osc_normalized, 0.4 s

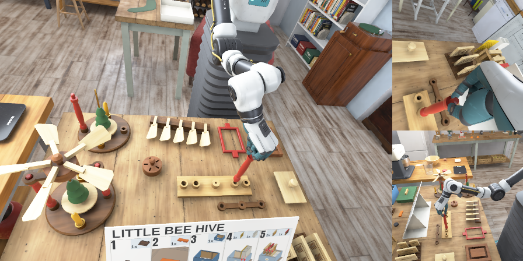R 642 -113 220, 0 0 -100, 74 67 0, 1, tips 15 33 124, 16 55 126, 7 44 68, -10 40 60, -21 40 54. Base. Camera 976 -423 714, -64 21 -74, 13 98 17

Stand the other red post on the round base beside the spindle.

[-0.003, 0.001, 0.011, 0.000, 0.000, 0.000, 1.00, 0.000, 0.000, 0.000, 0.000, 0.000, 0.000, 0.000, 0.001, -0.020, 0.000, 0.005, -0.010, -0.003, 0.008, -0.014, 0.000, 0.000, 0.000]
